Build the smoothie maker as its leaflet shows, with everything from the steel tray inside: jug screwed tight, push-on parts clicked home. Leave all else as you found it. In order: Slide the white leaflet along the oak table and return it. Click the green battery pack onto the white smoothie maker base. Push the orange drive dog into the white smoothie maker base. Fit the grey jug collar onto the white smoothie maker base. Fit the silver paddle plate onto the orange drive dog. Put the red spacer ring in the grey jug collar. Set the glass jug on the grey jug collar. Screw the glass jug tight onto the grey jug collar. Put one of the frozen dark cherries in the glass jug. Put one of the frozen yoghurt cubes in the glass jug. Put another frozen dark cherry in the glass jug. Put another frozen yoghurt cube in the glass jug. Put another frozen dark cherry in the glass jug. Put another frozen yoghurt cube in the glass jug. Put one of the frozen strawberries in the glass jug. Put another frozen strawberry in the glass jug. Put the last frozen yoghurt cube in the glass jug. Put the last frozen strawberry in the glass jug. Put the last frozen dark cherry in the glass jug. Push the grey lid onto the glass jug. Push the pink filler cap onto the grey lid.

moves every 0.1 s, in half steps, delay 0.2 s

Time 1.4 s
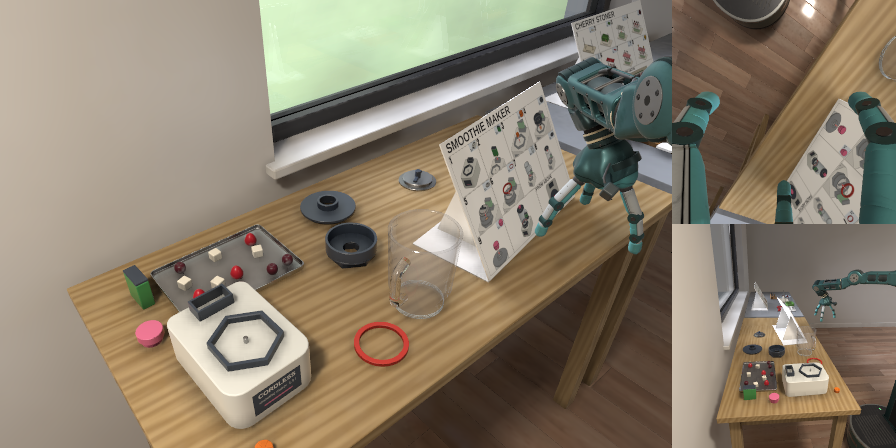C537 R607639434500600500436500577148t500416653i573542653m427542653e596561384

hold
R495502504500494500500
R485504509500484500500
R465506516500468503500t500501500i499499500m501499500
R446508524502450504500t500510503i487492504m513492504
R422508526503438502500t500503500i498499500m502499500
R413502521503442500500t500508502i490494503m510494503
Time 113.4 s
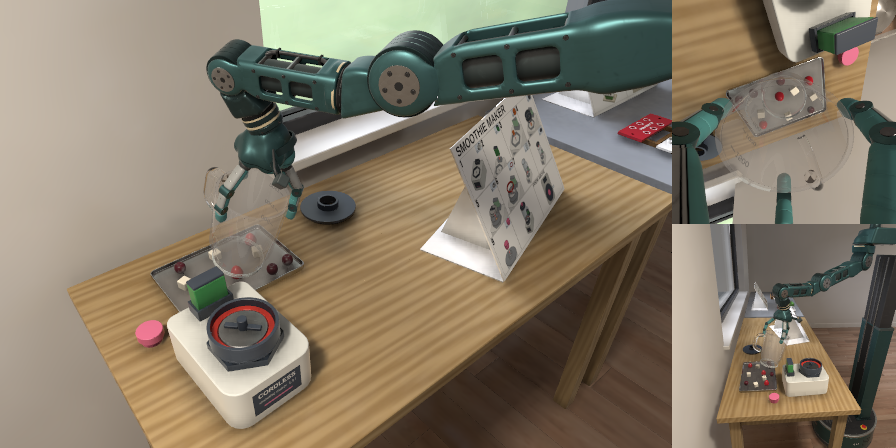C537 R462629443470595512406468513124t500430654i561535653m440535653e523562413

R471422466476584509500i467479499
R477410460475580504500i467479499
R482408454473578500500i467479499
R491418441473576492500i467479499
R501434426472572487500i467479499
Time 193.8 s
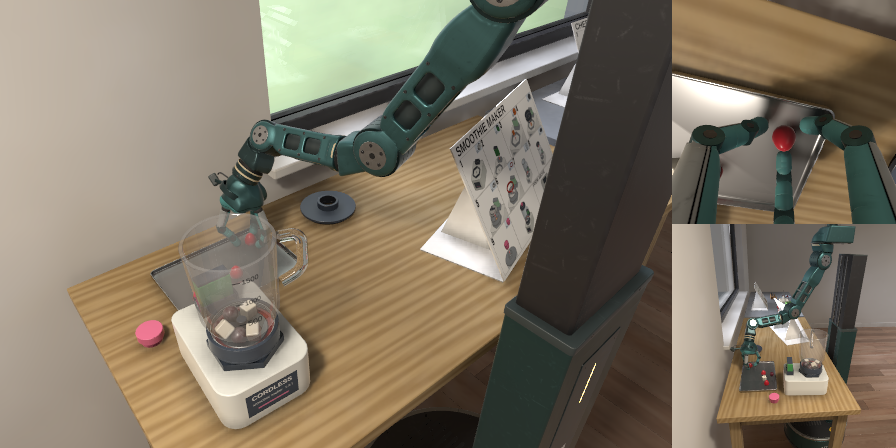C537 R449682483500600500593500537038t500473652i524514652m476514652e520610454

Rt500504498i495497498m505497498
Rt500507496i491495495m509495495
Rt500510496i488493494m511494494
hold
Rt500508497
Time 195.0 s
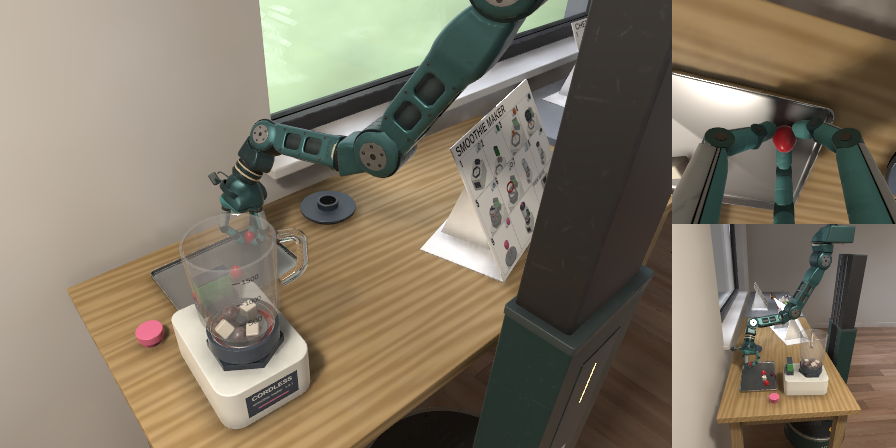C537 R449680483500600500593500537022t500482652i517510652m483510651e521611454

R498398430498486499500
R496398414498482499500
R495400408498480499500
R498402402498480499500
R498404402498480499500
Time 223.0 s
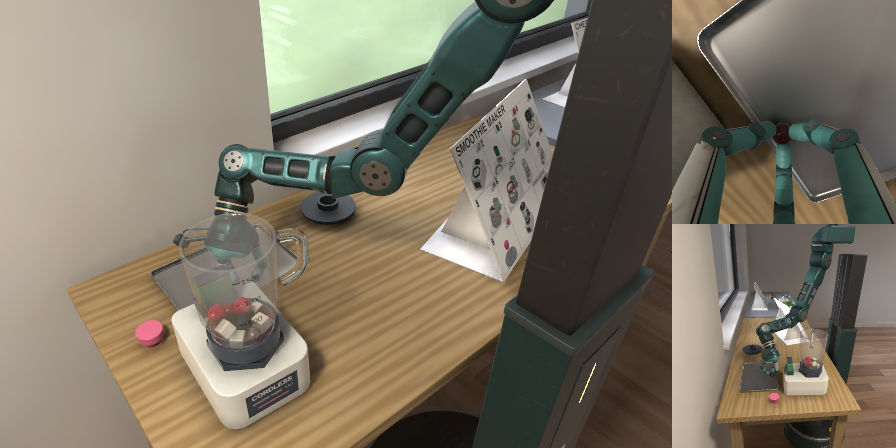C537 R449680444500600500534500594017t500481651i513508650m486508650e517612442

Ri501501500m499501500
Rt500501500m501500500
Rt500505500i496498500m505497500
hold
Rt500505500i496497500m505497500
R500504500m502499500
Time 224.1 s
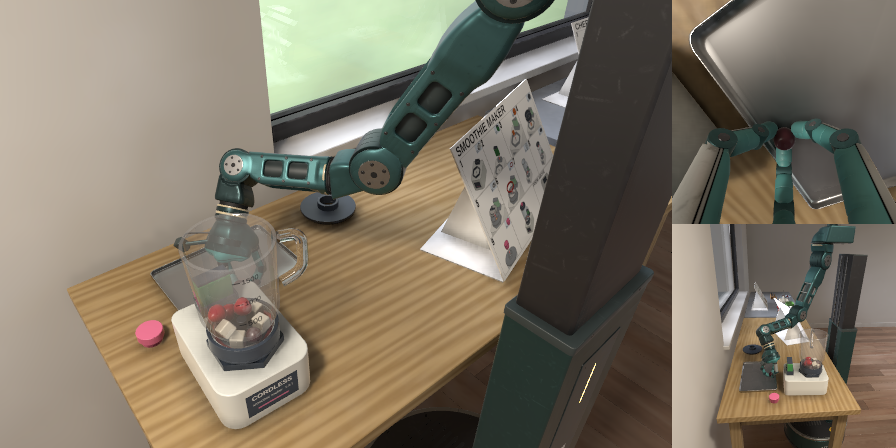C537 R449682444500600500534500594019t500483652i516509652m485509652e517612442

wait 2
R502500501
R500492500
R500478500
R498452496
R499428492500502500500
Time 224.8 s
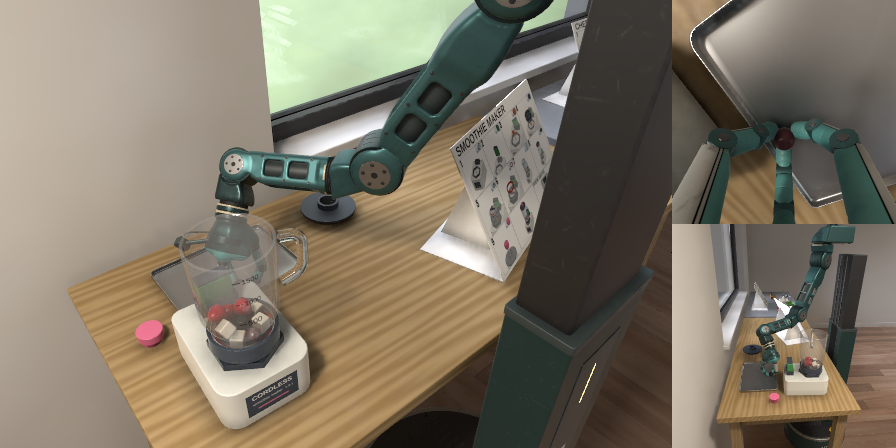C537 R449681444500600500534500594018t500483652i515509652m485508652e517612442

R496404479500504500500
R494388465498506499500
R491382455497508500500
R492382451497510500500
R492380448496510502500
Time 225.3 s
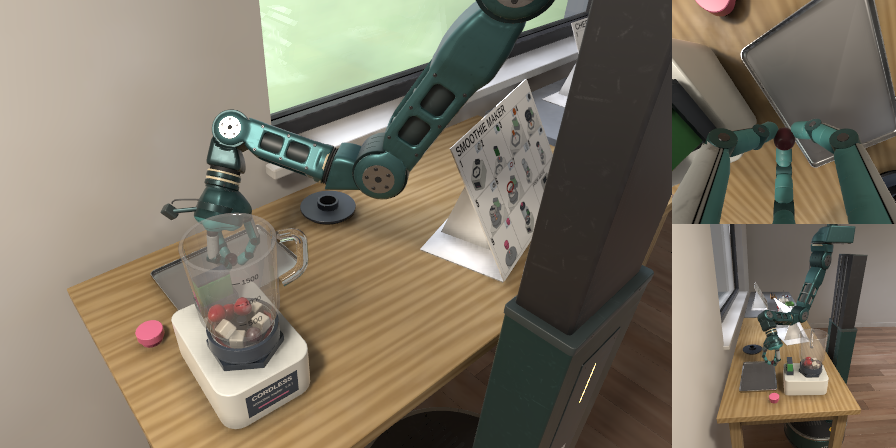C537 R448658439500600500537500593018t500483652i515509652m485508652e518613440

R493380447495510504500
R496382446492510504500
R497384445489510504500
R500386442485508506500
R506392434484506508500
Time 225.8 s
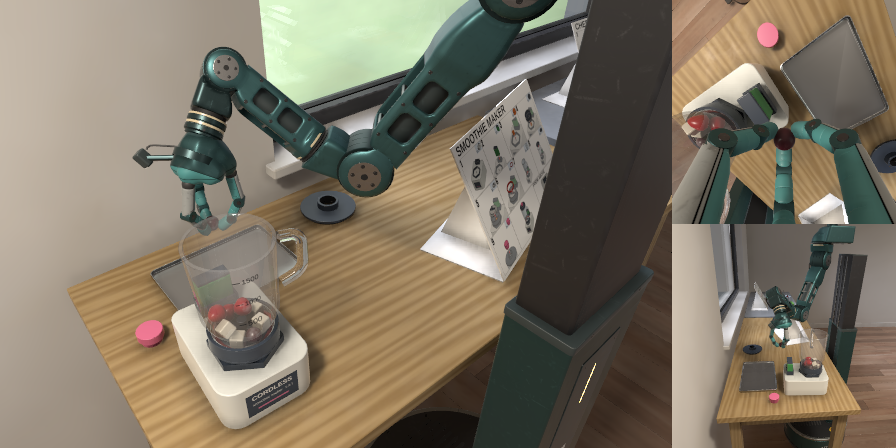C537 R447630426497600496545505589018t500483652i515509652m485508652e511609437

R519406423481500508500
R532426413477494510500
R543460405473488512500
R552492401470484512500
R542520423474486510500
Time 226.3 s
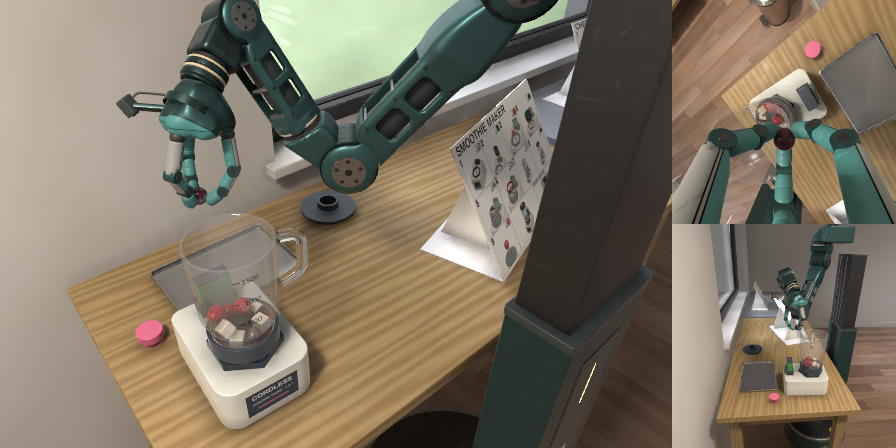C537 R451602405488597478545525586018t500483652i515509652m485508652e504604432

R526534454479492507500t500507497i491495496m509495496
R512542481489496504500t500502499i497498499m503498499
R504540495496498502500t500499500i501500500m499500500
R500526500t500499500i501501500m499501500
Rt500498500i502501500m498501500
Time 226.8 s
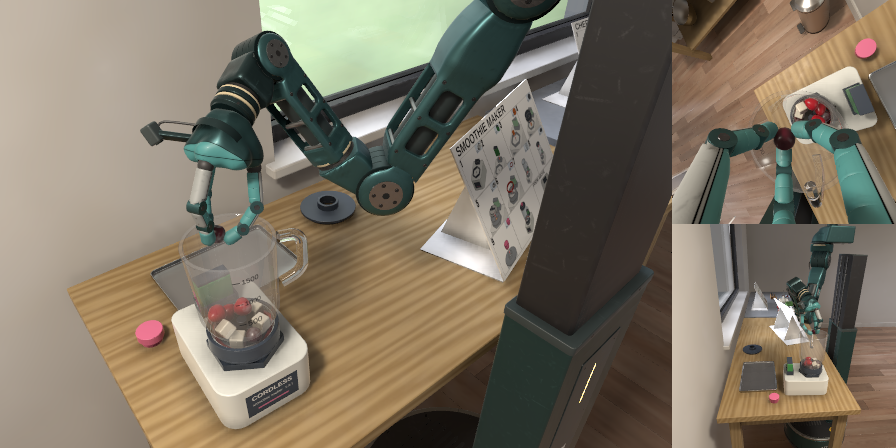C537 R459609390483591461535542584019t500483652i516509652m485509652e517613429

Rt500498500
Rt500494500i505503500m495503500
R499500502t500492500i506503500m494504500
hold
Rm496502500
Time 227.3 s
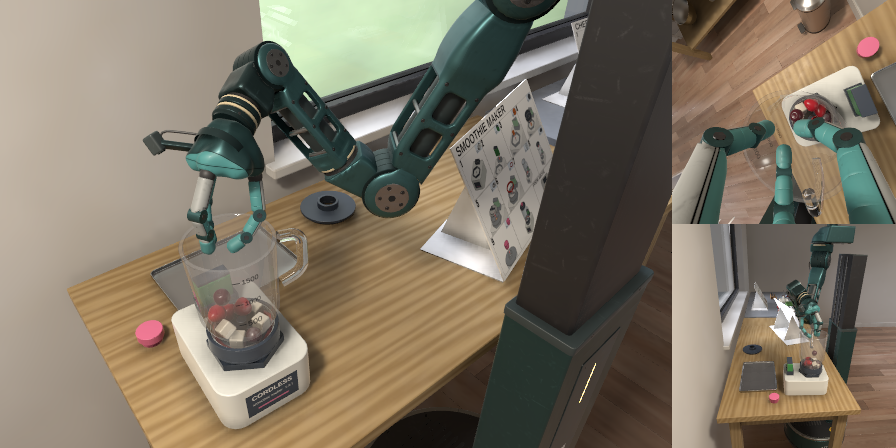C537 R458611390483591461535542584028t500478652i520511652m481511652e520614429

hold
R500488500
R500472500
R501460511502504497500
R505456529505512494500t500499500i501501500m499501500
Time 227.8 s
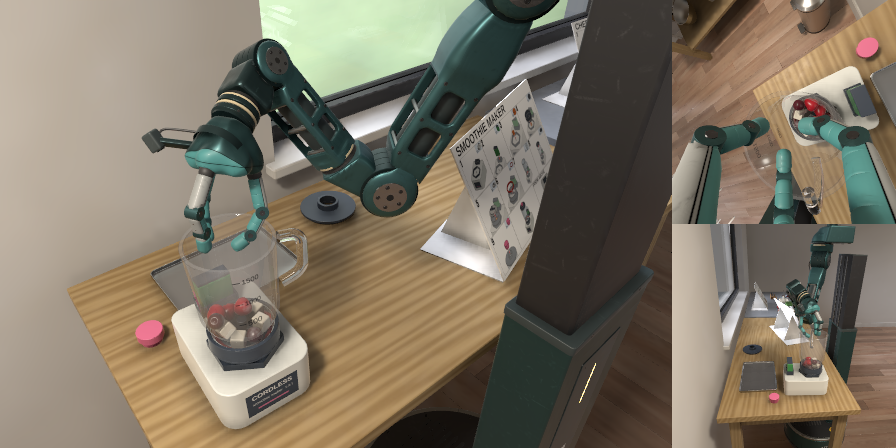C537 R458609390483591461535542584038t500473652i523514653m476514652e519614429

R511466564510526487500t500496500i503502500m497502500
R517486599513540483500
R522514618513548480500
R524540622513552483500
R528560620513552483500t500496500i504502500m496502500
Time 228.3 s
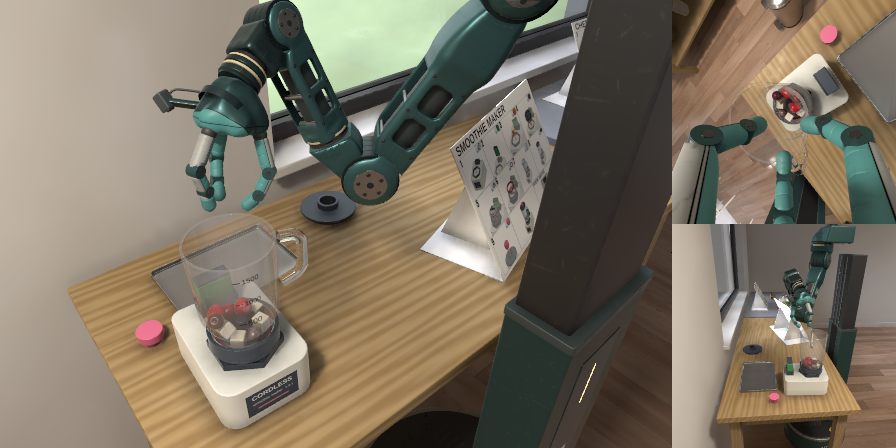C537 R461602406485595471556532576044t500469652i526515653m474515653e512610433

R529568616515552484500
R530574612514550485500
R530576612514548485500
R530578612511548486500
R531578610510546487500t500499500i501501500m499501500
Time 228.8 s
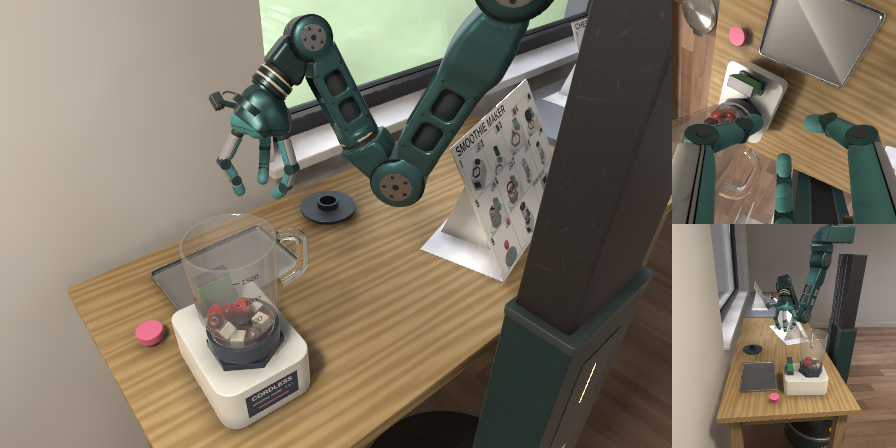C537 R468618437490599487588515545052t500465652i530517653m470517653e526616440

R533578611509546489500t500496500i503502500m497502500
R534578613507548491500
R534578613505548494500
R534578613505546494500
R534578613506546495500t500496500i504502500m496502500
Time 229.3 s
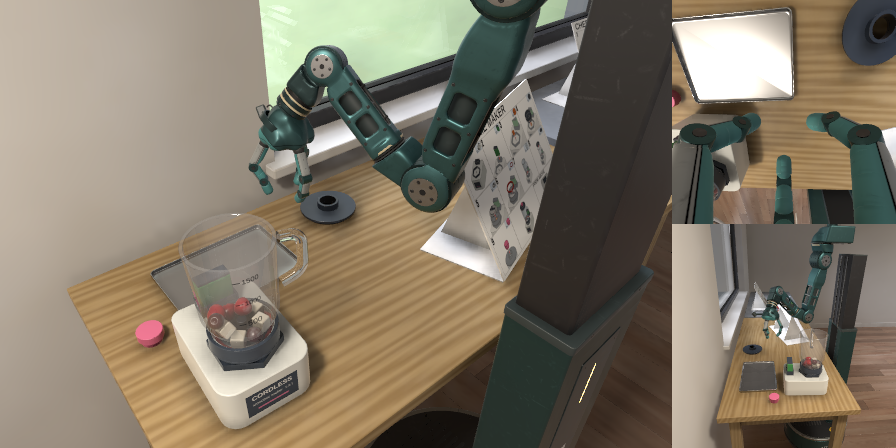C537 R477638466497600496600503504059t500462652i532519653m467519653e540620441

R534578613505546496500
R535578611504546498500
R537576612504546498500
R535572605504542498500
R532568599504540498500
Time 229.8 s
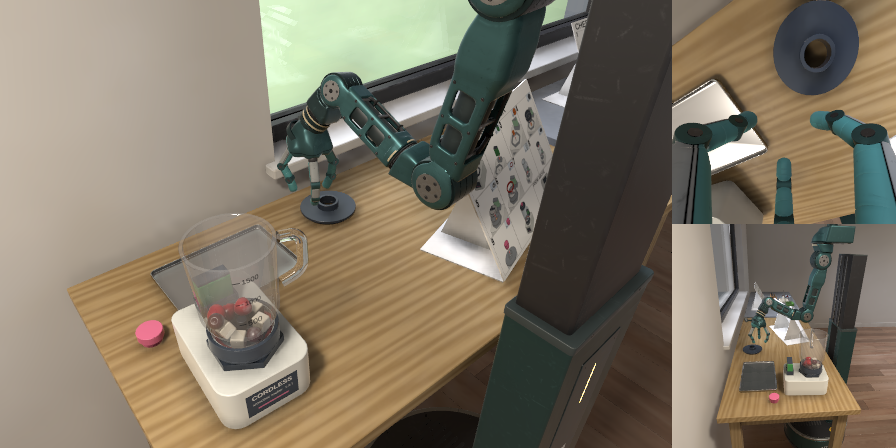C537 R486658495499600498593500463067t500458652i536521653m464521653e545621443

R527554576503532500500
R516536551503520500500
R510520526503510500500
hold
hold
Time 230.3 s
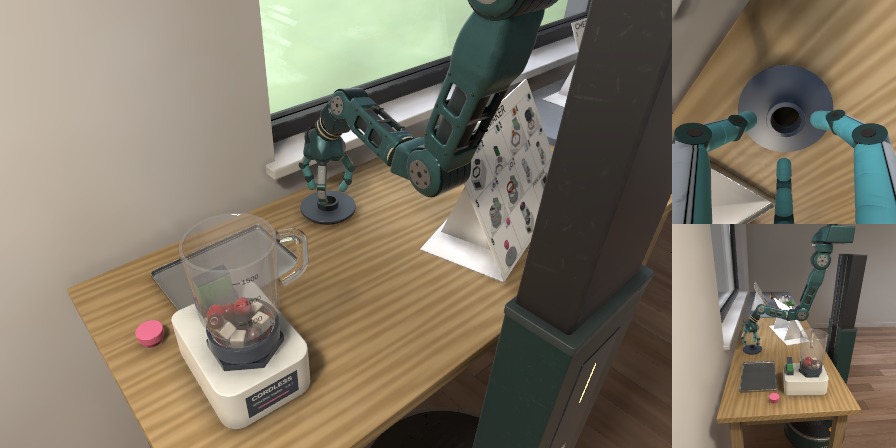C537 R492671515500600499579499439068t500458652i536521653m464521653e544619450

R498500499
hold
R499510502503500500500
R500522500
R501528498
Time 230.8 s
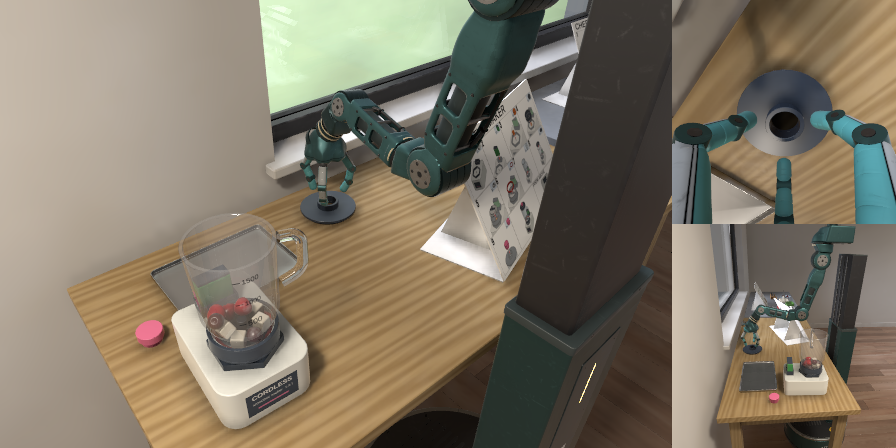C537 R492672515500600500579500438068t500458652i536521653m464521653e544619450

R500526500t500501500i499499500m501499500
R500522500t500507500i494496500m506496500
R499516502t500512500i489494500m511494500
R500508500t500512500i489494500m511494500
Rt500501499i498499499m502499499
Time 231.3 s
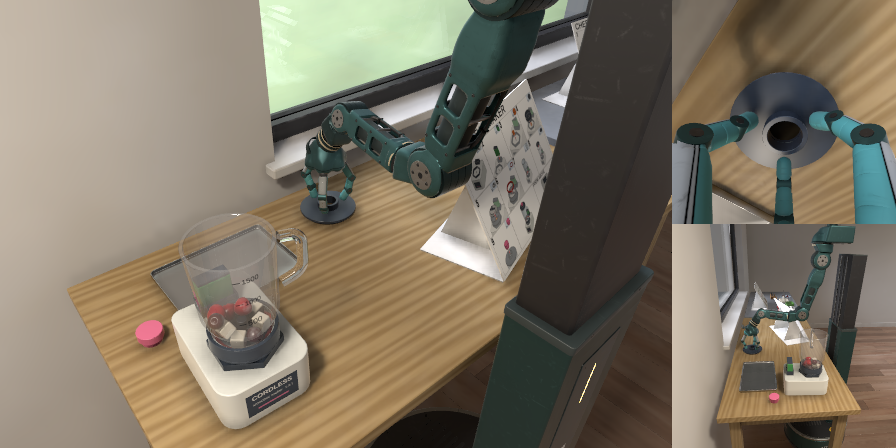C537 R492678515500600501579500438065t500459652i535520653m465520653e544619450

R500500500t500504498i493496497m507496497
Rt500510496i485491493m515492493
Rt500516495i479488491m521488491
hold
Rm519489492
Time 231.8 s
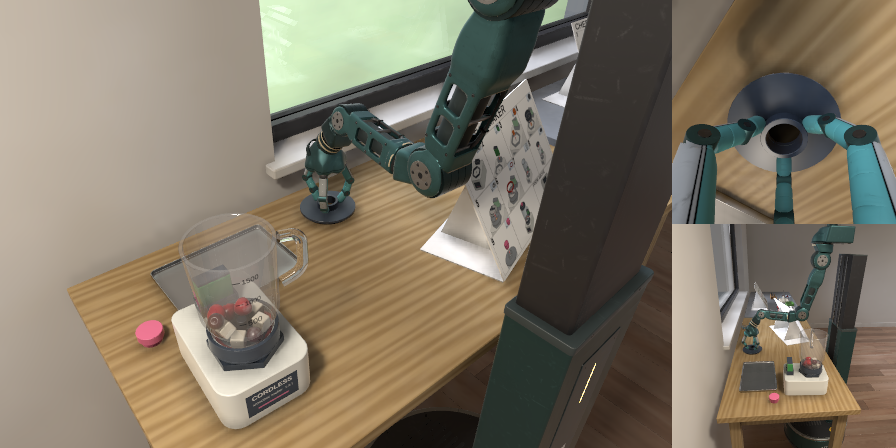C537 R492679515500600501579500438047t500468651i528516652m472516652e544619450

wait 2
R500488500
R498472499500498500500
R495448494500496500500
R488428483500494500500
R468418463500486500500
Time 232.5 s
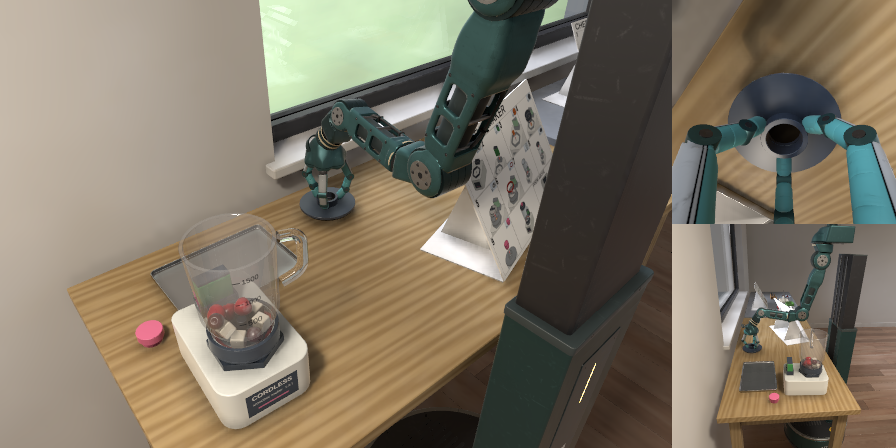C537 R492675515500600501579500439046t500469652i527516652m473516652e544619450

R451416442498476499500
R440418428498470499500
R434420421498466499500
R432426417497466500500
R431426416497466500500
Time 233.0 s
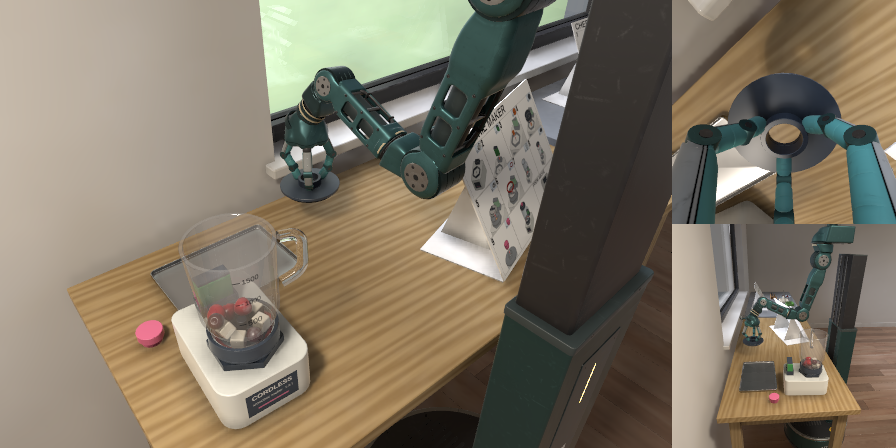C537 R481654502500600501589500455046t500469651i527516652m473516652e541619449

R431426416497466500500
R432426417498466499500
R432426417498466499500
R432428417499466502500
R432426415499466502500
